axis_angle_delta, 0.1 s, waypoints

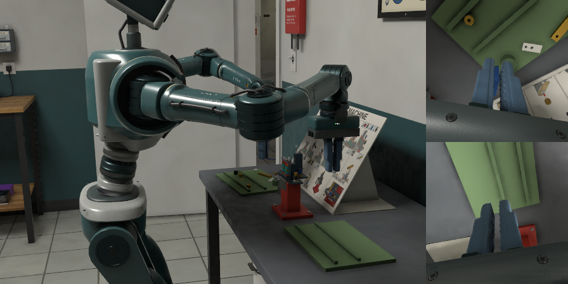R 469 -285 1040, 0 -2 -100, -100 -2 1, 8. L 426 167 964, 0 0 -100, 72 70 0, 9. Base. Camera -25 -1442 1379, 17 96 -22, 98 -18 -3

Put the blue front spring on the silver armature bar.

right position: 0.0 0.0 0.0; gripper: 0.9
left position: 0.3 -9.7 4.3; rotation: -0.01 0.00 -1.00 22.2; gripper: 0.7
base: 0.0 0.0 0.0
